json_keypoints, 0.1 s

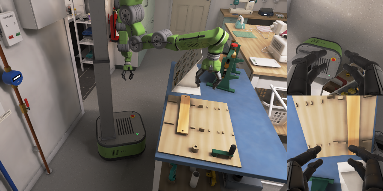R 418 -595 1040, 1 0 -100, -86 50 -1, 63, tips 18 -40 146, 18 39 147, -18 39 147, -18 -39 146. L 135 387 553, -6 -20 -98, 98 19 -10, 40, tips 18 28 147, 18 -27 147, -18 -27 147, -18 27 147. Base. Camera -126 -1400 1574, 20 80 -56, 98 -22 3
{"right": {"points": [416.2, -595.6, 1160.5, 453.2, -616.0, 1040.8, 381.8, -574.2, 1040.1], "thumb": [18.4, -39.5, 146.5], "index": [18.4, 39.2, 147.0], "middle": [-18.4, 38.9, 146.6], "ring": [-18.4, -39.4, 146.5]}, "left": {"points": [141.6, 411.2, 670.4, 163.8, 393.0, 550.1, 105.5, 381.8, 555.8], "thumb": [18.4, 28.2, 146.8], "index": [18.4, -27.4, 146.8], "middle": [-18.4, -27.4, 146.8], "ring": [-18.4, 27.4, 146.8]}, "base": [0.0, 0.0, 0.000]}

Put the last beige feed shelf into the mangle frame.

{"right": {"points": [382.0, -629.2, 1138.5, 416.7, -647.9, 1017.8, 344.2, -607.2, 1019.3], "thumb": [18.4, -39.8, 146.5], "index": [18.4, 39.6, 147.0], "middle": [-18.4, 39.2, 146.6], "ring": [-18.4, -39.7, 146.5]}, "left": {"points": [141.7, 411.5, 670.1, 164.1, 393.3, 549.8, 105.4, 382.1, 555.6], "thumb": [18.4, 28.6, 146.9], "index": [18.4, -27.7, 146.9], "middle": [-18.4, -27.7, 146.9], "ring": [-18.4, 27.7, 146.9]}}
